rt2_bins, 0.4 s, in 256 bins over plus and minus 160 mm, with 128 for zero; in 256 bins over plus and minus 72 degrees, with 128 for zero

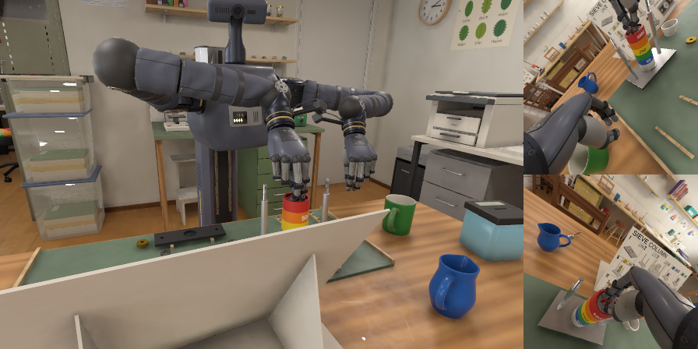R 543 -125 188, 9 1 -100, 93 -36 8, 2, tips 15 36 125, 24 52 126, 6 54 126, -10 42 57, -22 41 52. L 473 127 140, 0 0 -100, -86 52 0, 11, tips 15 -34 124, 24 -60 126, 6 -60 126, -10 -40 66, -21 -39 59. Base. Camera 977 -500 411, -79 53 -31, 55 84 2

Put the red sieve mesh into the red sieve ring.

0 128 128 138 128 128 128 219 128 126 128 127 134 128 128 133 128 128 126 131 128 126 130 128 128 128 128 128 128 226 128 128 128 128 128 128 128 128 128 128 128 128 128 128 128 128 128 128
